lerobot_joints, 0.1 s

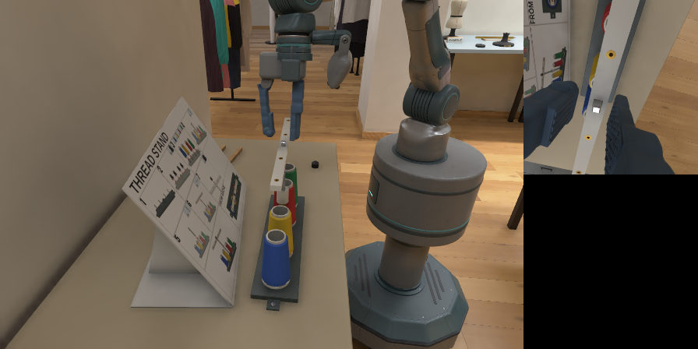R joints -48 25 73 10 72 -44, 424 496 265, -1 25 -97, -100 2 1, 30. Torso joints 22. Base. Camera 378 1143 558, 14 -85 -51, -99 -15 -2
{"j1.pos": -47.7, "j2.pos": 25.1, "j3.pos": 72.6, "j4.pos": 10.3, "j5.pos": 71.9, "j6.pos": -43.6, "grip.pos": 34, "t1.pos": 21.6, "forward.pos": 0.0, "left.pos": 0.0, "turn_left.pos": 0.0}

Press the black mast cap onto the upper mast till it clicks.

{"j1.pos": -46.6, "j2.pos": 21.1, "j3.pos": 75.6, "j4.pos": 8.5, "j5.pos": 73.7, "j6.pos": -37.5, "grip.pos": 34, "t1.pos": 21.6, "forward.pos": 0.0, "left.pos": 0.0, "turn_left.pos": 0.0}
